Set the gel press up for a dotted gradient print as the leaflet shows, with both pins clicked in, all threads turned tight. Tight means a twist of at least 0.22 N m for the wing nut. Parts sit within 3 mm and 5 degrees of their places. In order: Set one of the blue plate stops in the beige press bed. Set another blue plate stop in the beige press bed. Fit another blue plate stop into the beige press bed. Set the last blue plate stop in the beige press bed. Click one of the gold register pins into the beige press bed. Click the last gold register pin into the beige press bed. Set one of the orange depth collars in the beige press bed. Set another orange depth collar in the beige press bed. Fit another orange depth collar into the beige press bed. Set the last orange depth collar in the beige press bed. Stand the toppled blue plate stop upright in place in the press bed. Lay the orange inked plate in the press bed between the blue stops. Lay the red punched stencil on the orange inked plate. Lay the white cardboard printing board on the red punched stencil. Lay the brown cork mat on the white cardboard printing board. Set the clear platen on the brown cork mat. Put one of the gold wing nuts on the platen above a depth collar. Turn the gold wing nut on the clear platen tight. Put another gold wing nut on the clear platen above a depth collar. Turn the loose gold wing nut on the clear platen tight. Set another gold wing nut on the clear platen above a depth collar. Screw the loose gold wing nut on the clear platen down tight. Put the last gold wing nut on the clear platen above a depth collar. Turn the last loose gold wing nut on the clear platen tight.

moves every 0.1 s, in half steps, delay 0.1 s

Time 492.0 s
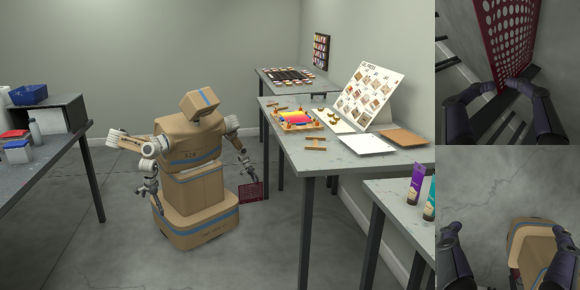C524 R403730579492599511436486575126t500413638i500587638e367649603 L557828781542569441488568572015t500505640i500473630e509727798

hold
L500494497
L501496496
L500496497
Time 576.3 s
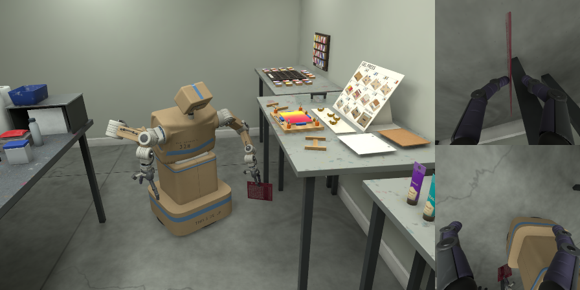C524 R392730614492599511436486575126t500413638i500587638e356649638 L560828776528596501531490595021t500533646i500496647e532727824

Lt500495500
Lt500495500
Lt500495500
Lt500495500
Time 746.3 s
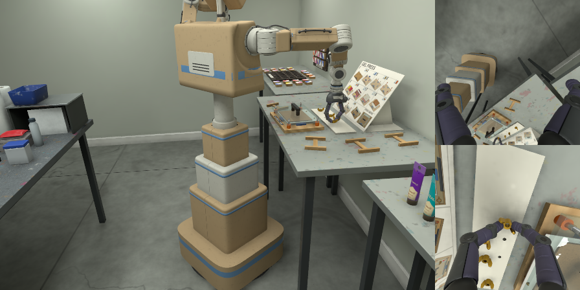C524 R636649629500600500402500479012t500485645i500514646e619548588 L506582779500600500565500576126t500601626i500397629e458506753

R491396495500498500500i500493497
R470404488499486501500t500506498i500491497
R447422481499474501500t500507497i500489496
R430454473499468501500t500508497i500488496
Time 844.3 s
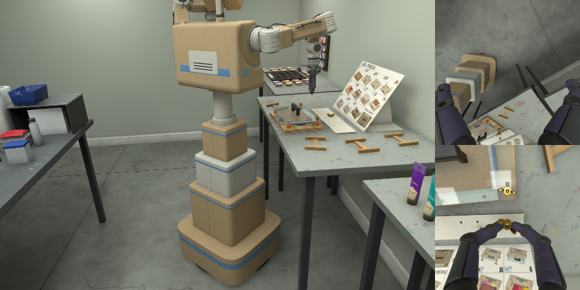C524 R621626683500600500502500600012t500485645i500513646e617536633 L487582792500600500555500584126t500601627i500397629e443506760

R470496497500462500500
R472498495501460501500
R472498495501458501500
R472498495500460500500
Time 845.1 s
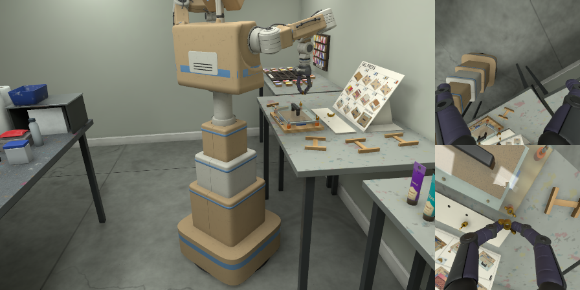C524 R610626682500600500447500585012t500485645i500513646e616533633 L487582792500600500555500584126t500601627i500397629e444506760

R470498497500460500500
R472498495500460500500e493492510
R472498495501460501500e492486509
R472496495501460501500e492488509
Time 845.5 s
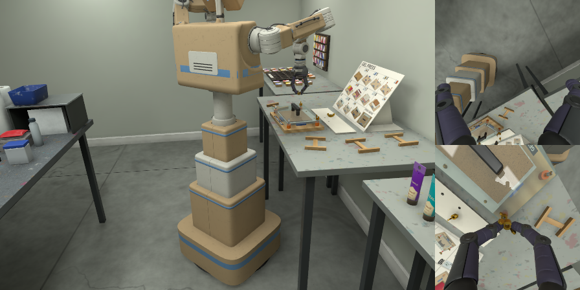C524 R604626682500600500425500566012t500485645i500513646e615532635 L487582792500600500555500584126t500601627i500397629e444506760

R472496495500462500500e492494512
R472498495500462500500
R472498495500460500500
R472498495500460500500
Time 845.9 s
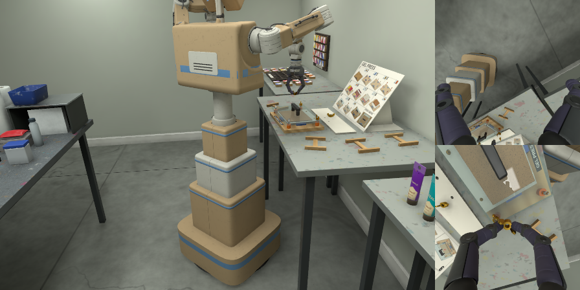C524 R598626682500600500410500543012t500485645i500513646e614530637 L487582792500600500555500584126t500601627i500397629e444506760

R472498495500460500500
R472498495500460500500
R472498495500460500500
R472496495500460500500
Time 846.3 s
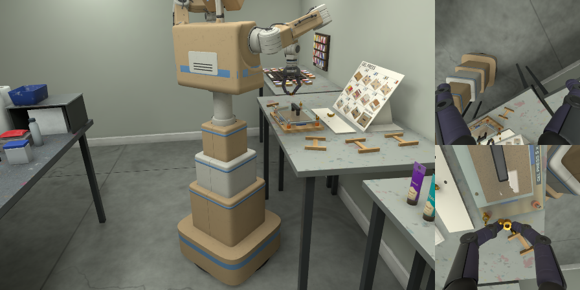C524 R592626682500600500401500515012t500485645i500513646e612529639 L487582792500600500555500584126t500601627i500397629e444506760

R472496495500460500500
R472498495500460500500
R472498495500460500500
R470498497501460501500
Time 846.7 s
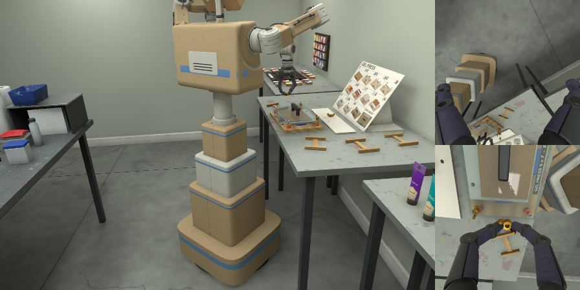C524 R586626681500600500401500487012t500485645i500513646e610528641 L487582792500600500555500584126t500601627i500397629e444506760

R470498497501460501500e486490515
R472498495500460500500
R472498495500460500500
R472502495500460500500
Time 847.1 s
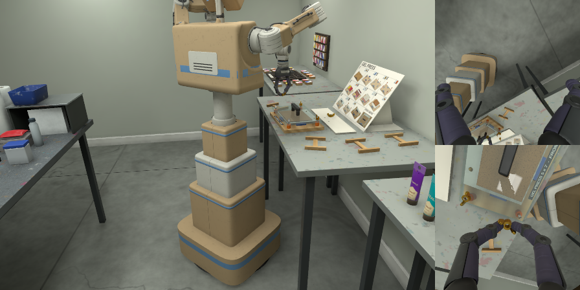C524 R580626681500600501409500459012t500485645i500513646e607526644 L487582792500600500555500584126t500601627i500397629e444506760

R473506494500462500500
R473516494500462500500
R474526495500462500500
R479538497500470500500
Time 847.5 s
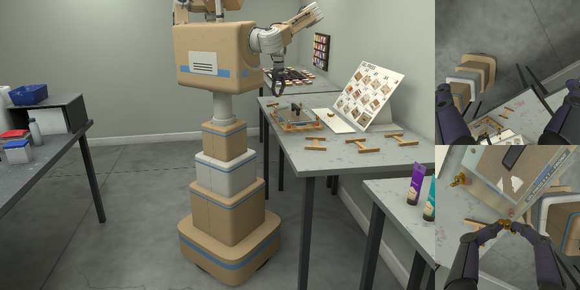C524 R575628681500600500424500435012t500485645i500513646e605527648 L487582792500600500555500584126t500601627i500397629e444506760

R489542498500484500500
R493530496
R498508496501498501500
hold
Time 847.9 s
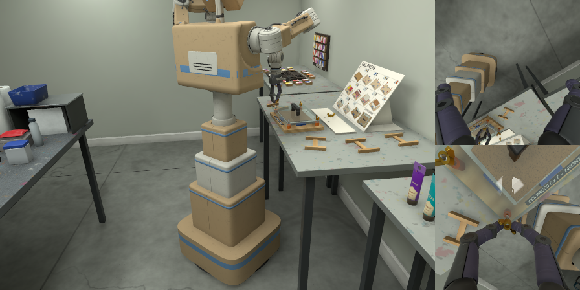C524 R572636681500600500434500425012t500485645i500513646e603533652 L487582792500600500555500584126t500601627i500397629e444506760

hold
hold
hold
R501498499
hold
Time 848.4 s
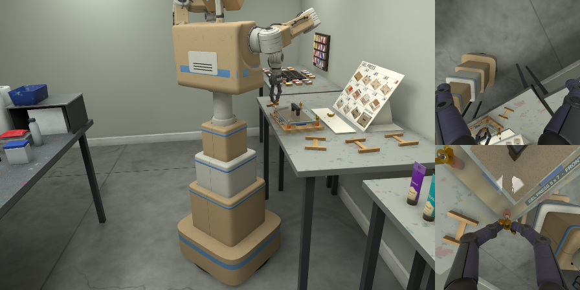C524 R571636681499600500435500424012t500485645i500513646e604533652 L487582792500600500555500584126t500601627i500397629e444506760

R501498499
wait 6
R501500496
R501504493
R501508493500500497500
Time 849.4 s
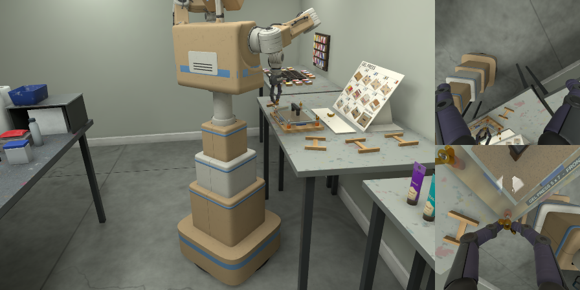C524 R572636681499600500435500424012t500485645i500513646e604533652 L487582792500600500555500584126t500601627i500397629e444506760

R501510496
R500510497
R500510497
R500510497
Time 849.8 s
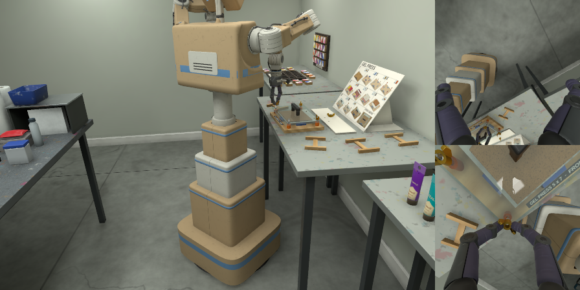C524 R572638680501600500435500424012t500485645i500513646e603534652 L487582792500600500555500584126t500601627i500397629e444506760

R500510497
R500510497
R500510497
R500508497
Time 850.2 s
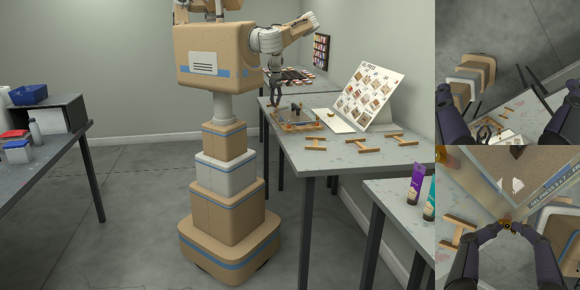C524 R572641680501600500435500424012t500485645i500513646e603537653 L487582792500600500555500584126t500601627i500397629e444506760

R500496497
hold
hold
hold
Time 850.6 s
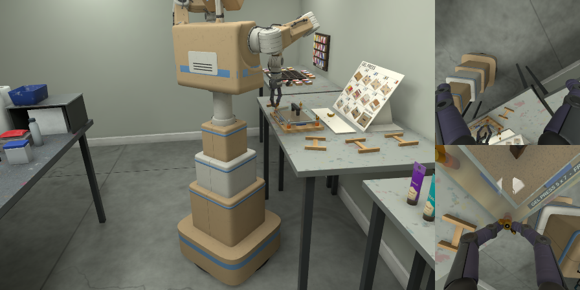C524 R572641680501600500435500424012t500485645i500514646e603537653 L487582792500600500555500584126t500601627i500397629e444506760

hold
hold
R500498497500546500500
R500498497500594500500
R500498497501616501500
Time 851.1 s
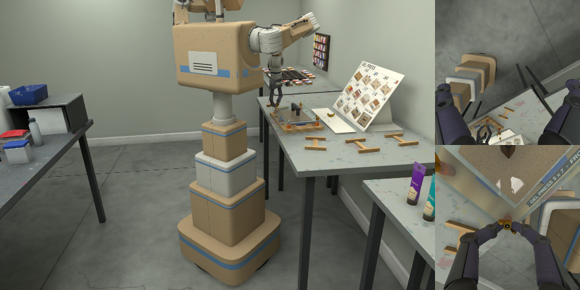C524 R572641680501600500421500439012t500485645i500514646e604537653 L487582792500600500555500584126t500601627i500397629e444506760

R500498497501618501500e510514493
R500498497500616500500
R500498497500620500500
R500498497500620500500
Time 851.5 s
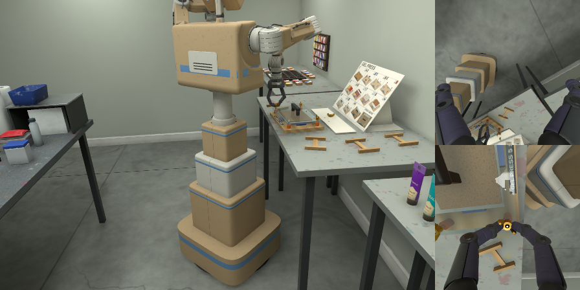C524 R572641680500600500402500519012t500485645i500513646e605541652 L487582792500600500555500584126t500601627i500397629e444506760

R500498497500616500500
R498498496500616500500e506516497
R498498496501618499500
R498498496501620499500
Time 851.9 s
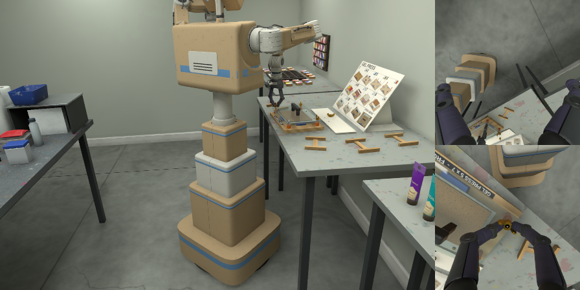C524 R572641680500600500447500585012t500485645i500514646e607545650 L487582792500600500555500583126t500601627i500397629e444506760

R498498496500612500500
R498498496501574501500e503506497
hold
R497498497500504500500
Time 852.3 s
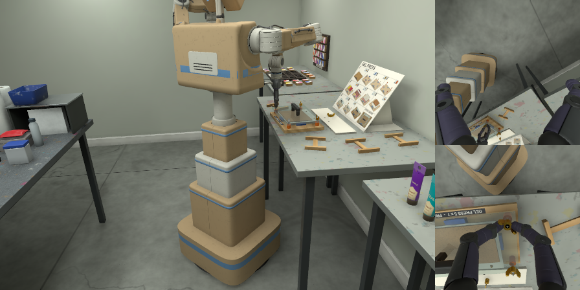C524 R572641680500600500508500600012t500485645i500514646e608548649 L487582792500600500555500584126t500601627i500397629e444507760

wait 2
R500498497
hold
R500498497500500500500
hold
Rt500508497i500487495
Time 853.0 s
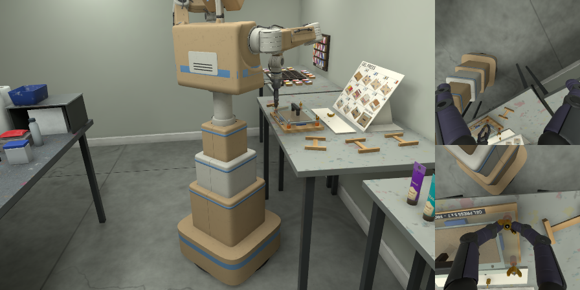C524 R572641680500600500509500600012t500485645i500513646e608548650 L487582792500600500555500584126t500601627i500397629e444507760

Rt500504499i500495498
Rt500499500i500501500
Rt500497500i500503500
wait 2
R500496497
R498478496500486500500
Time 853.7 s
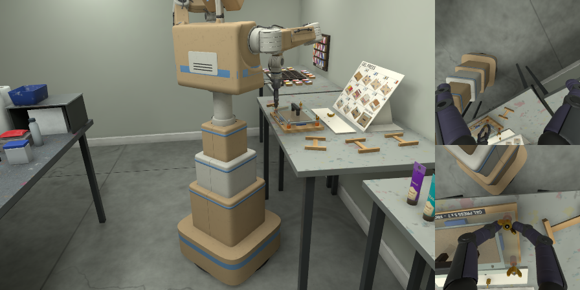C524 R572641680500600500509500600018t500482645i500516646e608548650 L487582792500600500555500584126t500601627i500397629e444507760

R498458496500468500500e501458499
R500460497500440500500i500501500e496444502
R500480497500414500500i500502500e494460503
R499494499500398500500t500499500e493480505
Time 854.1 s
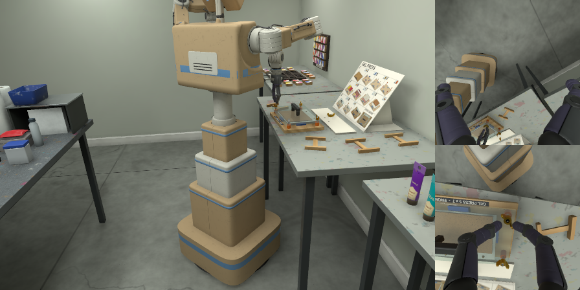C524 R572635680500600500479500598018t500482645i500517646e607541650 L487582792500600500555500584126t500601627i500397629e444506760

R500500497500392500500
R500498497500392500500
R500496497500392500500
R500498497500394500500
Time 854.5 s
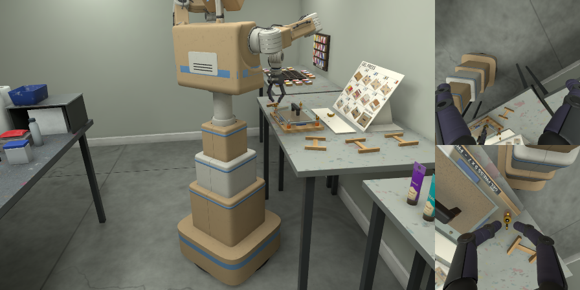C524 R572635680501600500417500556021t500481646i500518646e606537650 L487582792500600500555500584126t500601627i500397629e444507760

R500498497500394500500
R500498497500392500500
R500498497500392500500
R500498497500394500500e493486505
